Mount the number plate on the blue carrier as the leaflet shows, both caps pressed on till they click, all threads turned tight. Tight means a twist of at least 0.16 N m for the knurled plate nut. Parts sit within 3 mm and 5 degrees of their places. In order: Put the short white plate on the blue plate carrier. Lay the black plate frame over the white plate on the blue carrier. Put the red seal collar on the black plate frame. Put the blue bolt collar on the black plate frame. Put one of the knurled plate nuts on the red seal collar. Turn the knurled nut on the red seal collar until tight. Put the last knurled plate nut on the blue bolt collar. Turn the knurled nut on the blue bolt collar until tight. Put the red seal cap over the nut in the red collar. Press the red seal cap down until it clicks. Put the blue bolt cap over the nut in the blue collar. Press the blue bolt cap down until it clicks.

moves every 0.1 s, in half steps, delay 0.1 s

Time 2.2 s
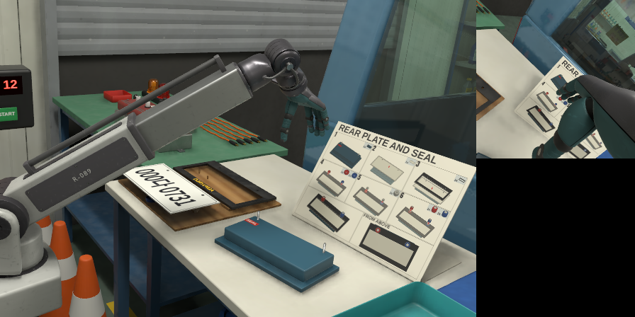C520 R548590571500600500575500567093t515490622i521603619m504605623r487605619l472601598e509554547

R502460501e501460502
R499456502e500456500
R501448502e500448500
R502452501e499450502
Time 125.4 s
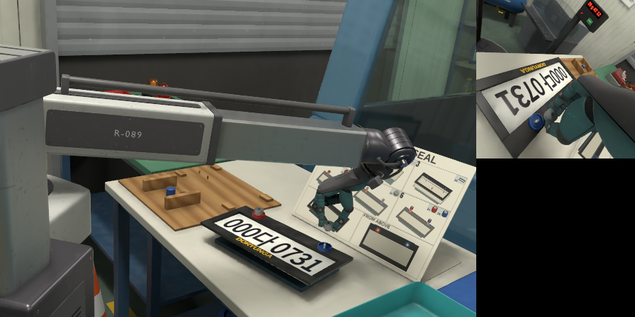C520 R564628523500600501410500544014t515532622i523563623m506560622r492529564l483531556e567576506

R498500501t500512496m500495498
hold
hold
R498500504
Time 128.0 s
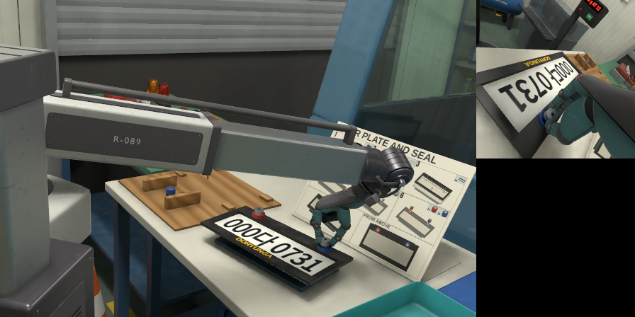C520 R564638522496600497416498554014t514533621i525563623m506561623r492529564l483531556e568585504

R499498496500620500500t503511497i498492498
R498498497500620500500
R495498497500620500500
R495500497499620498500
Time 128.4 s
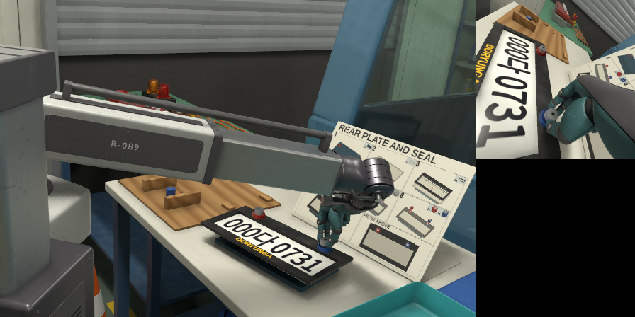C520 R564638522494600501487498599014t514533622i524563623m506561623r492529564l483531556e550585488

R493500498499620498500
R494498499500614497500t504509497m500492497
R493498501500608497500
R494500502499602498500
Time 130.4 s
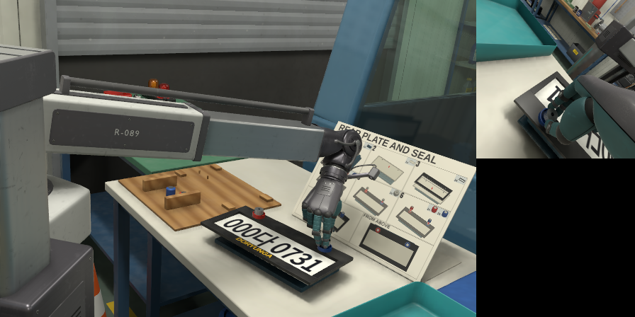C520 R563638522504600496449498414014t514532622i524562623m506560623r492529564l483531556e551585537

hold
R498500501500498500500t502510497m500495498
R498500501500496500500t501504499i500497499m500498499
R500500500500492500500t500499500i500501500m500501500r499500500
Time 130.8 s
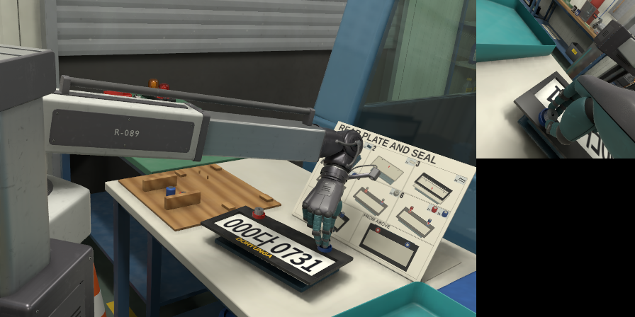C520 R563638522503600496448498414014t514532622i523562623m506560623r492529564l483531556e551585537

R501500502500484500500r500499500
R500500503500452500500i500501500m500501500r501500500
R498500504500420500500t500499500i500501500m500501500r500500499
R497500502500398500500t500498500i500502500m500502500
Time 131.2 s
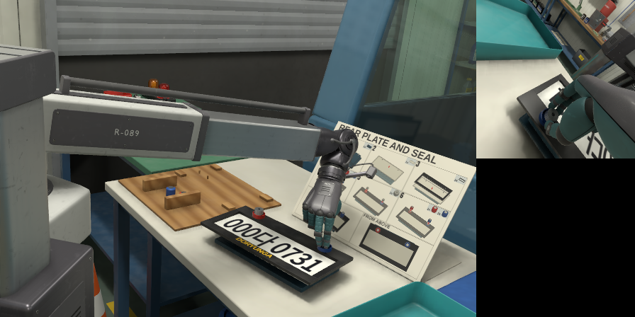C520 R563638522504600497464498407018t514531622i523565623m506562623r493528565l483531557e547585538

R498500501500388500500t500494500i500506500m500508500r499500502l500500502
R497500500500386500500i500507500m500510500r500500503l499500506
R497500500500384500500t501496500i500504500m500507500r499502509l500499508
R497500500502384499500m500502500l500501506
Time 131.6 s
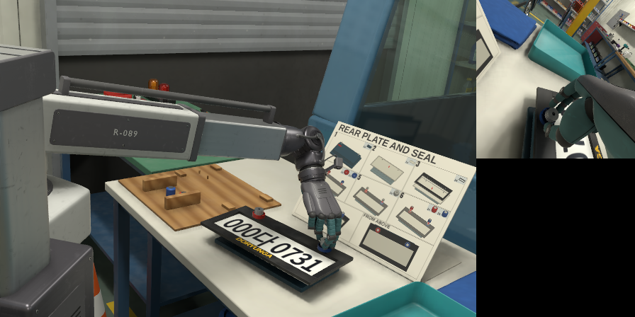C520 R563639522504600500541499409029t514526622i523570623m506569623r492528567l483531559e526585532

R499498498502384499500i500499500m500499500r499501505l500500503
R499498498502386499500r500501503l500500502
R499500498502386499500r500501503l500501502
R502500499502394499500r500501503l500502506
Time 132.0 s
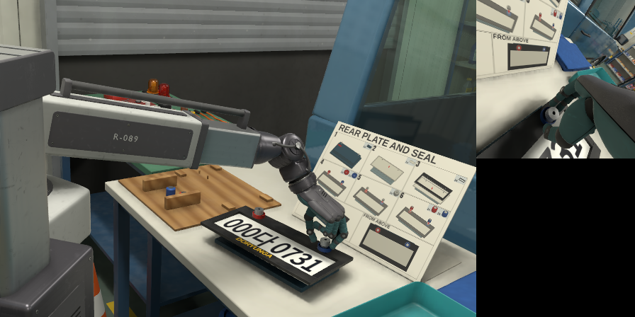C520 R562639522501600502596500471032t515524622i523571623m506571623r491530575l482531565e513584513

R503498498502400499500
R503498498502404499500l500501502
R504500499503404500500l500500501
R504500502503402500500l500500501
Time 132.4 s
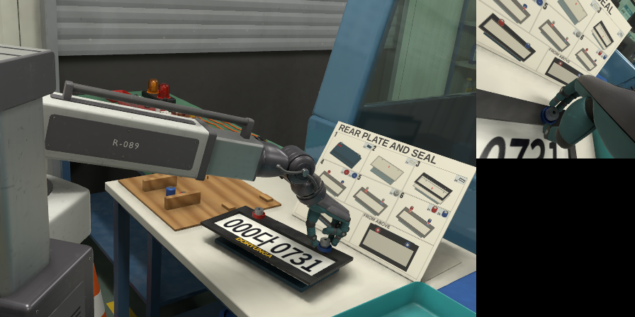C520 R562639521500600501590500544031t515524622i523571623m506571623r491531578l482533570e516584496

R504500502503394500500
R504500502501388502500
R505498503501384502500
R504498505501384502500
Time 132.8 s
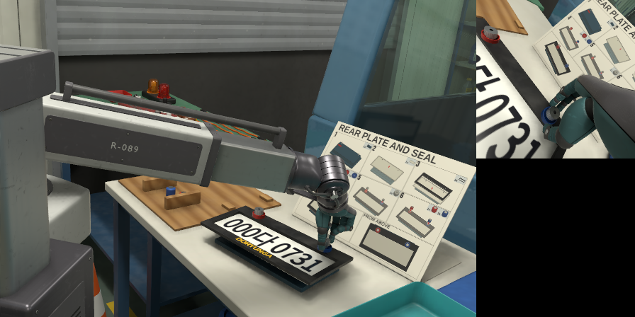C520 R563639521499600500534500594031t515524622i523571623m506571623r491531578l482532570e533584487

R502498503501384502500
R502500503501384502500
R504500505501384502500
R502498506500384503500
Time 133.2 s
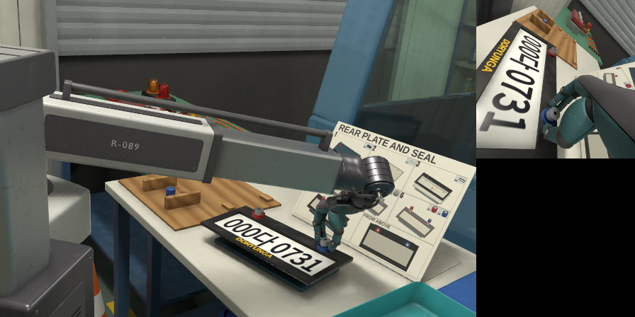C520 R563639521501600500452501588031t515524622i523571623m506571623r491531578l482532570e556585492

R499498506498384501500
R497498505498400501500
R497498505498442504500
R498498504498480504500
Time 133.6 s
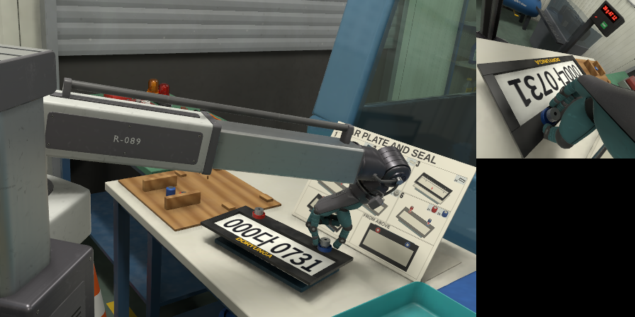C520 R563639521501600501403501526031t515524622i523571623m506571623r491531578l482532570e567585509

hold
hold
Rt500503500i500498500m500497500
Rt500505500i500496500m500494500
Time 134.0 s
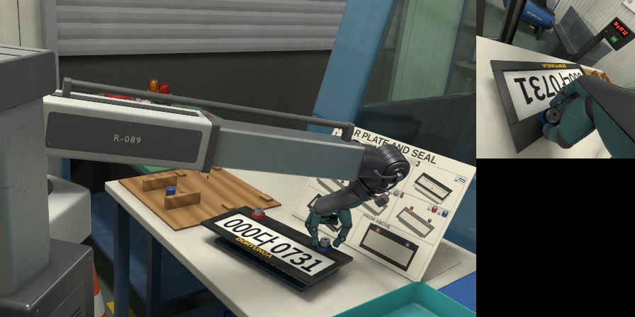C520 R563639522500600500401500517031t515524622i523571623m506571623r491531578l482532570e568585512

Rt500505500i500496500
Rt500505500i500496500m500494500
Rt500504500i500496500m500494500
R500500503500502500500t500504500i500496500m500499500
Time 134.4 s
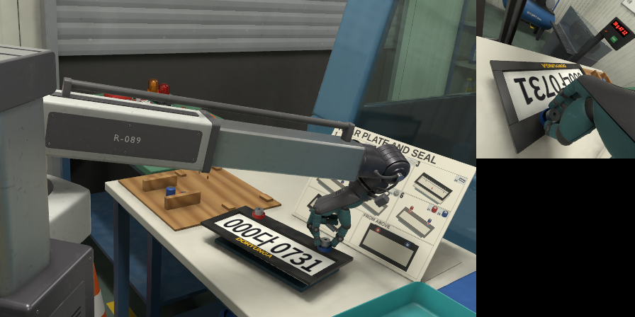C520 R563639522500600500402500517019t515530622i523566623m506564623r491531578l482532570e568585512

R500500503500506500500t500499500i500495500
R500500500500518500500t500499500i500495499
R500500500500548500500t500506498i500498499m500494498r500500499
R502500499499582498500t501512496i499496499m500492497r500499496l501499497
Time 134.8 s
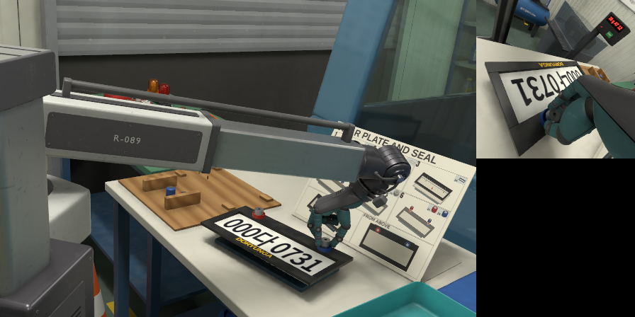C520 R563639522500600500404500527018t515531622i524562623m506564624r491531578l482532570e568586510

R502498499499604498500t502516494i499493498m500490496l501499496
R499498498500612500500t502514495m499489496r500499496l502499496
R499498498502616499500m499488496r500499496l502500496
R499498498502616499500r500499496l501500496
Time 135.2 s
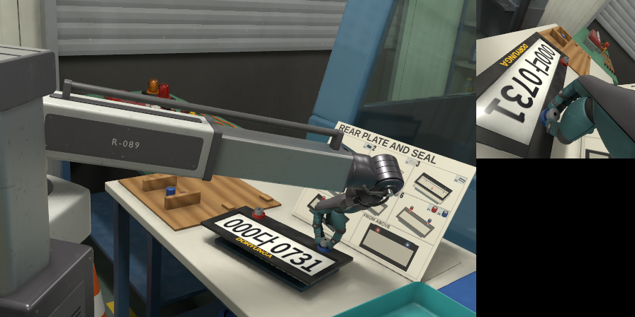C520 R563639521499600499448500586015t514534621i524562622m506564624r492530575l483531565e560585495

R497498500500616500500r500499496l501499496
R497498500499616498500i498492498m500488495r500499496l500499496
R496498501499618498500t503512496r500499496l500500496
R496500501499616498500r500499496
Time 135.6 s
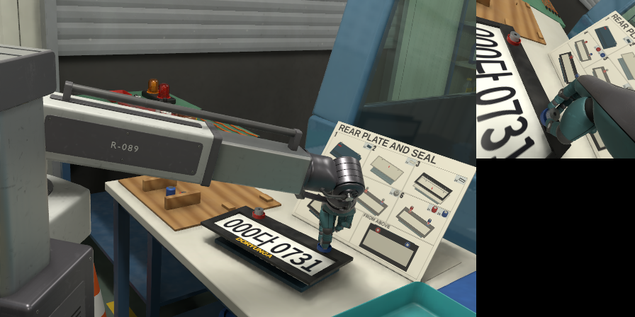C520 R563639521499600500530501595015t514534621i525563623m506565624r492529570l484530560e538585487

R496498501499608498500r500499496l500501498
R496498501498600497500r500500496
R497500502499598498500
R497500502499596498500
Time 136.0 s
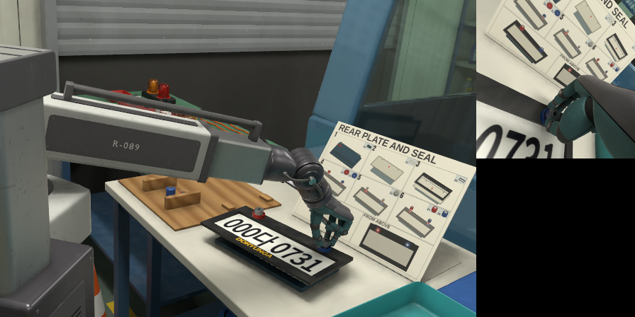C520 R562639522499600500588501547015t515534621i525563623m507565624r492528566l483531557e519584495

R495500504497598500500r500500497
R497500505497606500500
R498500504497614500500
R498500504498616501500
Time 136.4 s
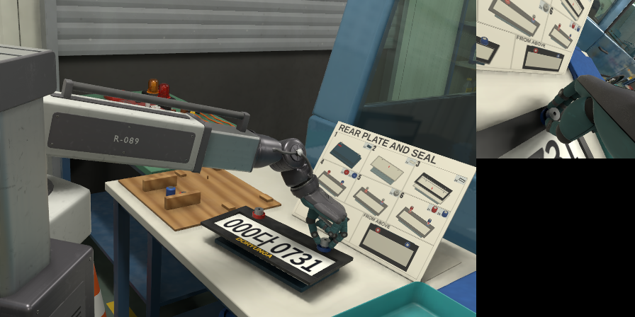C520 R562639522500600501597500475015t515534621i525563623m507565624r492528564l483531557e513584510

R500500503497616502500
R501500504497616502500
R501500504497618502500
R501500504498618501500
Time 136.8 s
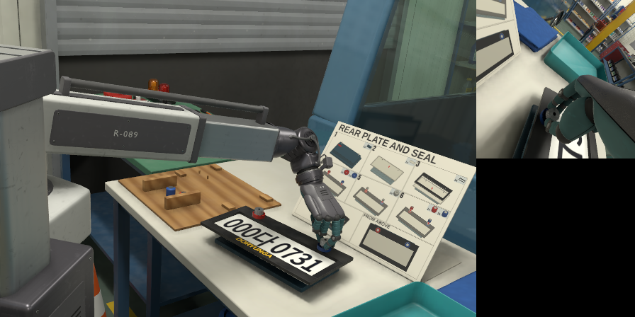C520 R563639522501600501545501411015t516533622i524563623m507564623r492528564l483531556e524585529

R500500503498618501500
R500500500500616503500
R500498500500602503500
R500498500500558503500
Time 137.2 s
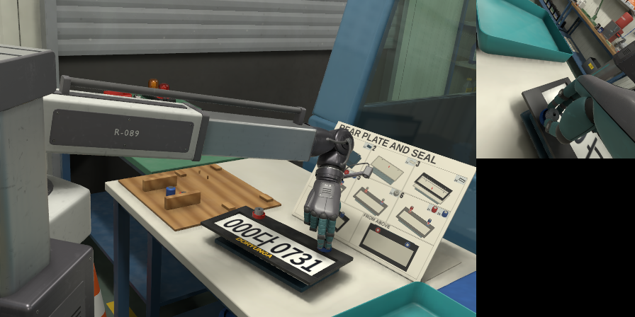C520 R563639522501600500463501407015t516533622i524562622m506563623r492528564l483531556e546585537

R498498501500520503500t500514495i498494499
Rt500511496i499496499m499491497
Rm499492497
R498498501500498500500t500507498i499497499m500495498r500500499
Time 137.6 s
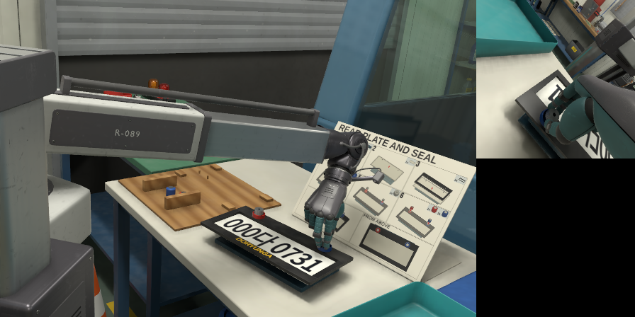C520 R563639522500600500448500415015t516532622i524562623m506563623r492528564l483531556e553585535

Rt500502500i500499500m501499500r500500499
R498500501500496500500t501500500i500501500m501501500r499500500l500500499
R500500503500490500500t500500499i500501500m500501500r499500500l500500499
R500500503500476500500t500499500i500502500m500502500r500500499l500500501
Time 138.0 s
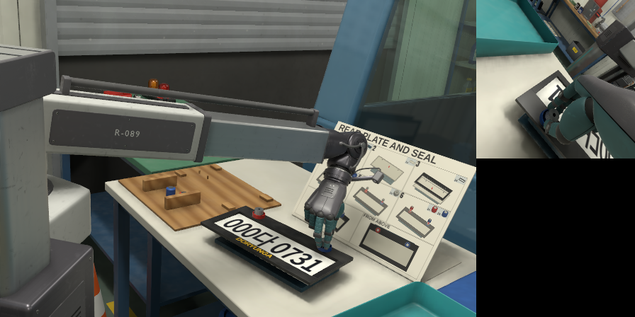C520 R563639522500600500450500414017t516531622i524562623m507563623r492528564l483531556e553585535

R498500504500444500500t500499500i500503500m500502500r501500500l500500501
R497500505500414497500t500496500i500505500m500504500
R497500505500396497500t500494500i500509500m500508499r500500503l500499504
R497498502499388498500i500508500r499502509l500500509
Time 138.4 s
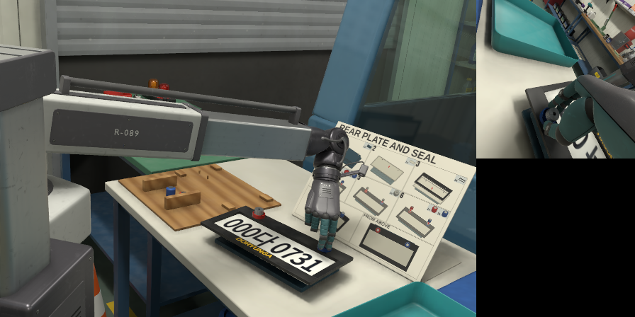C520 R563639522500600501494501400024t516528622i524567623m506567623r492528565l482531557e543585537

R497498500499384498500t499497500i500503500m500503500l500500506
R497498500502384499500t499499500i499499500r500501504l500501508
R496498501502384499500m500499500r500501503l500501504
R497498500500382497500i500499500m500499500r500501503l500501504
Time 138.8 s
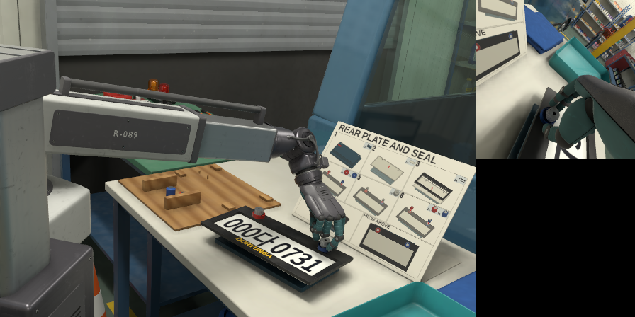C520 R563639522499600500570501429032t515524622i524571623m506572623r492530573l482531566e523584528

R499500498500382497500r499501503
R499498498503386498500r499501503l500501502
R499498498503394498500l500501502
R500498497503400498500r500500501
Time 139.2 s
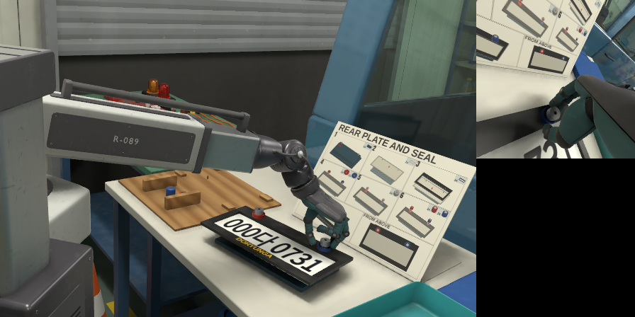C520 R562639522499600499600501505032t515524622i524571623m506571623r491531578l482532569e513584509

R503498498502404499500
R503498498502404499500l500500501
R504498499503400500500
R506498501503394500500
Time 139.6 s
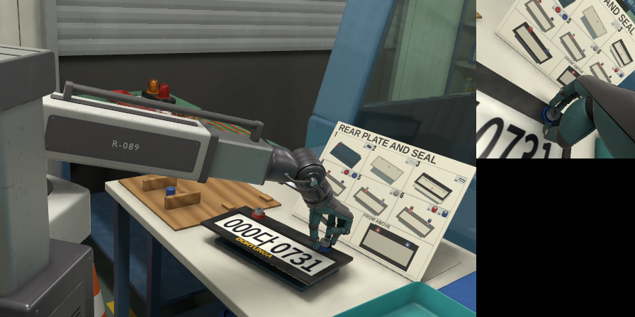C520 R562639521500600498573501569032t515524622i524571623m506571623r491531579l482533570e520584494

R506498501503386500500
R504498502503384500500
R504498502504384502500
R504500502501384502500
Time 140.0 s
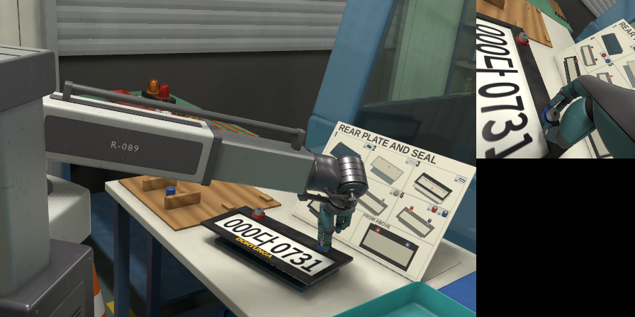C520 R563639521501600499500501600032t515524622i524571623m506571623r491531579l482533570e540584488

R505500503500382503500
R504500505500384503500
R501498504500384503500
R499498506498384501500
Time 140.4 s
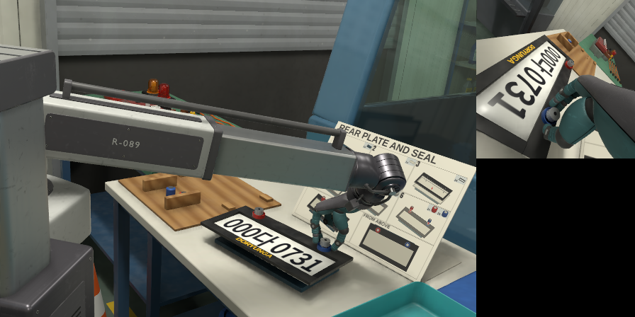C520 R563639521501600500425501566032t515524622i524571623m506571623r491531579l482533570e561585497

R499498506498404501500
R499498506500448503500
hold
R498500501
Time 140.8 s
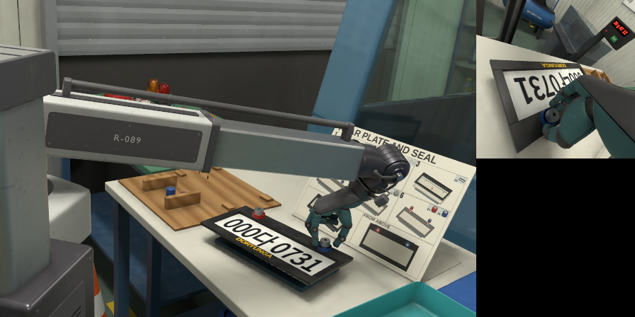C520 R563639522500600501401500517032t515524622i524571623m506571623r491531579l482533570e568585512

R498500501
Rt500504500i500495500m500496500
Rt500506500i500493500m500495500
Ri500493500m500495500
Rt500505500i500493499m500494500
